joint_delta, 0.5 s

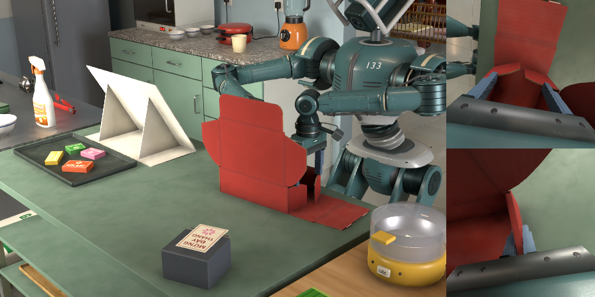R joints 81 40 -89 107 -122 75 -115, 520 -133 35, 45 5 -89, 12 -99 0, 10. L joints 102 30 -102 96 -80 83 -22, 468 107 87, 1 0 -100, 100 7 0, 93. Torso joints 360. Base. Camera 1680 1146 777, -62 -70 -36, -74 67 -3

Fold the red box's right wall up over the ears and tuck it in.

R470489482475475473503499 L483493492484499492488501 T498 B500500500
